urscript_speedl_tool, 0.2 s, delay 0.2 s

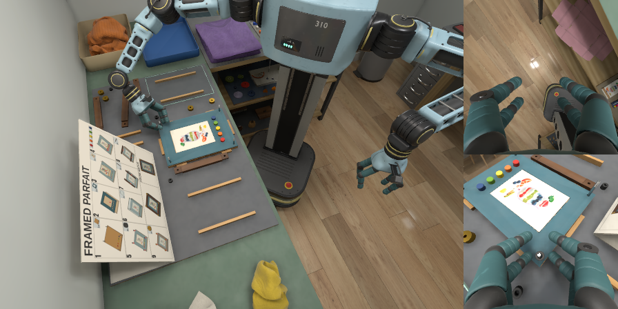R -290 804 666, 58 74 -34, -50 0 -87, 24, tips 19 -20 132, 19 20 131, -19 20 131, -19 -22 131. L 426 707 350, -5 98 -19, -97 0 26, 56, tips 19 36 131, 19 -36 131, -19 -36 131, -19 36 131. Base. Camera 1636, 0 84 54, 100 1 0

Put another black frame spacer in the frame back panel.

speedl(in_tool([0.045, -0.023, -0.086, 0.04, -0.22, -0.08]), a=5) # right
rq_move(146) # right
set_thumb([0.000, 0.000, 0.000]) # right
set_index([0.000, 0.000, 0.000]) # right
set_middle([0.000, 0.000, 0.000]) # right
set_ring([0.000, 0.025, 0.001]) # right
speedl(in_tool([0.000, 0.000, 0.000, 0.00, 0.00, 0.00]), a=5) # left
rq_move(127) # left
set_thumb([0.000, 0.000, 0.000]) # left
set_index([0.000, 0.000, 0.000]) # left
set_middle([0.000, 0.000, 0.000]) # left
set_ring([0.000, 0.000, 0.000]) # left
set_base([0.000, 0.000, 0.00])
